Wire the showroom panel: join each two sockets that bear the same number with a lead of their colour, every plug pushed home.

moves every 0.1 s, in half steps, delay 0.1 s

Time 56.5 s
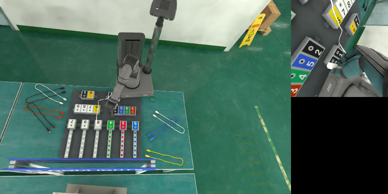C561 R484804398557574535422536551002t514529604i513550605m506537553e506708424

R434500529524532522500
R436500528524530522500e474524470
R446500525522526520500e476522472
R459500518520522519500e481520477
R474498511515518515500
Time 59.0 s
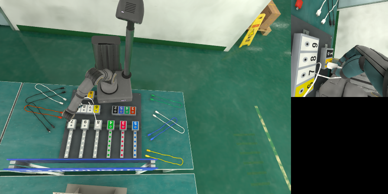C561 R419804389551578537440501580002t514529604i513550605m506537553e453716397

hold
hold
hold
hold
hold
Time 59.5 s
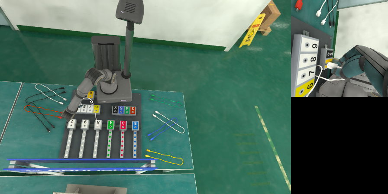C561 R418804389550578537440501580002t514529604i513550605m506537553e452716397

R500512500
R500526500500500498500
R502546500501500494500
R502558500500500492500
R500564500500500492500
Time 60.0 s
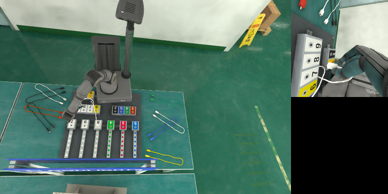C561 R418808389552578537440502580002t514529604i513550605m506537553e451717395

R500560500499500494500i502491497
R500548500t500510497i502489497
R500534500t500512496i502488496
R500520500t500507498i501492498
Ri501492497
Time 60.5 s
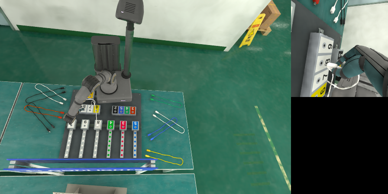C561 R418820389555575537440505580002t514529604i514550605m506537553e448724389

hold
hold
hold
R502502498503500506500
R502504498506500509500
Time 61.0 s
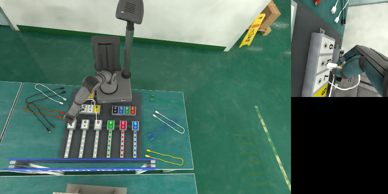C561 R418821389555575537440505580002t513529605i513550605m506537553e448725388

R502506498
R500506500
R500506500
R500506500
R500508498
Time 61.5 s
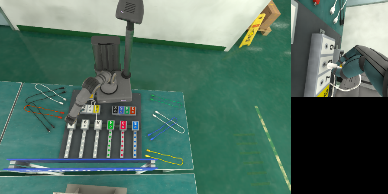C561 R419823389552577538440500580002t513529605i513550605m506537553e449726387

R500508500500502500500
R500506500500516500500
R500506500500530500500t502509497
R498506500500542500500t502511497i501490497
R498504502500546500500t503512496i502488496
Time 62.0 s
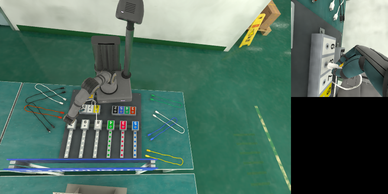C561 R419824389555577533449500586002t513529604i513550605m506537553e447727386

R498504502500546500500t503514496i502486495
R498504502500546500500t504515495i503484494
R500504502500546500500t504517494i503483493
R498504502500544500500
R500504502500532500500
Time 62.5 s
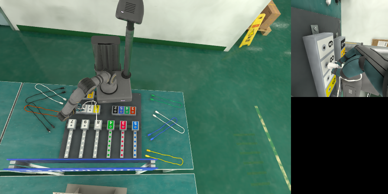C561 R419824389563577512481500598001t513530604i513550605m506537553e441730387

hold
hold
hold
R502506498500486500500t505520492i504480491
R501508496500472500500t506530485i506471484
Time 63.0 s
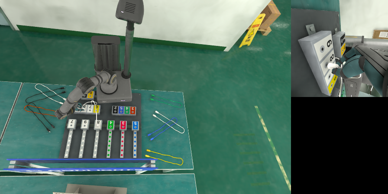C561 R419824389564577505492500600001t513530604i513550605m506537553e439730388

R503512493500462500500t506531483i507470482
R502514491500460500500t506531483i507469482e515502491
R502516491500460500500
R504516491498460500500
R506516491500458500500
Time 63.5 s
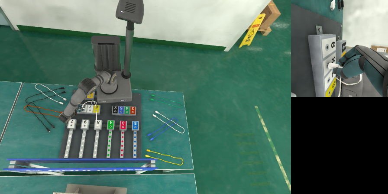C561 R419826388561576521468500595000t512531604i513550605m506537553e442730386

R506514491498458500500
R507516493500458500500
R507516493498462500500t504530483
R505516495500472500500
hold
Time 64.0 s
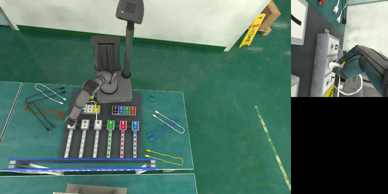C561 R419826388552576538441500581000t513533603i513551606m506537553e448729385

hold
hold
R502506500t503522489i505473487
R500500500t501508497i502490497
R498500498t500499500i500501500
R495500495t500499500
